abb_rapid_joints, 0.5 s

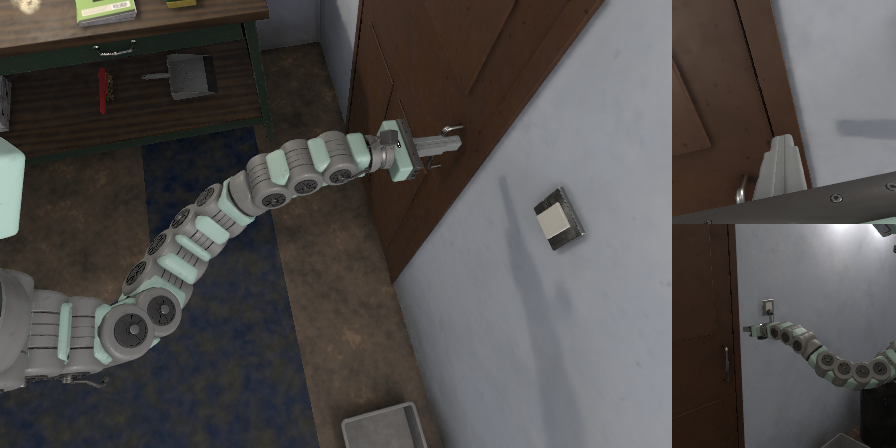R joints 17 13 -32 20 -65 -14 5, 900 47 1220, 97 -20 -15, -20 -98 0, 0. Torso joints 316. Base. Camera 460 -243 1916, 20 31 -93, 89 -44 4
MoveAbsJ [17.0,12.6,-32.1,20.4,-64.6,-14.1,5.1], vmax, fine, tool0;
g_MoveTo 0.0;
Set_torso [316.0];
Set_base [0.0,0.0,0.0];

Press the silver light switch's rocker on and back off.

MoveAbsJ [26.4,10.3,-36.7,24.4,-42.9,-14.1,-28.6], vmax, fine, tool0;
g_MoveTo 0.3;
Set_base [-0.1,0.0,0.0];
